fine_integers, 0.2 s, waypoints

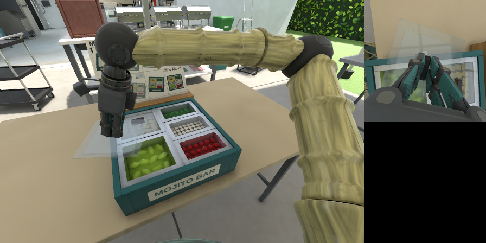R 488 144 191, 4 33 -94, 99 -10 0, 14. Base. Head -8 39. Camera 135 -12 482, 77 -11 -63, -14 -99 0
48783,14424,19051,-21472,-19385,-3746,1350,0,0,0,-1392,6806

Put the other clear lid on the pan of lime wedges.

47001,10202,19038,-19653,-20915,-3355,0,5,4,2,-1374,6810
